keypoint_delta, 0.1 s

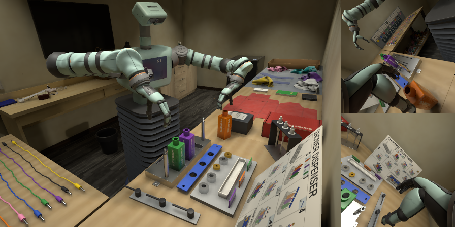R -56 263 564, 0 100 1, 71 0 -70, 67, tips 13 0 105, 20 79 105, 6 79 106. L 250 365 907, -1 100 0, 79 0 61, 74, tips 13 4 105, 20 -82 105, 5 -83 105. Base. Camera 544, -2 40 92, 100 6 0

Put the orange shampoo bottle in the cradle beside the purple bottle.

R500500500503500497496500503t500500500i500500500m500500500 L499504500505501503498501497t500501500i500500500m500499500 B500500500
